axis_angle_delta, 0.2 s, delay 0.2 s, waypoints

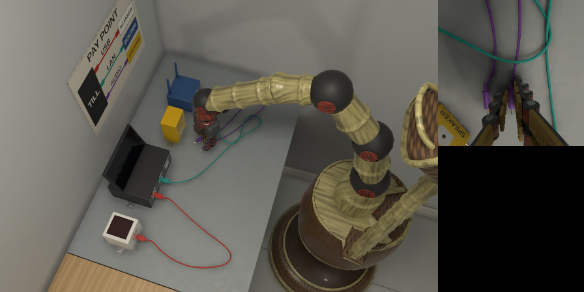R 601 55 19, 0 0 -100, -91 42 0, 10. Camera 234 709 1408, 21 -42 -88, -90 -43 -1

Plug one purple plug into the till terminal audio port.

position: 0.1 0.0 0.6; rotation: 0.72 -0.68 -0.12 0.1; gripper: 0.0
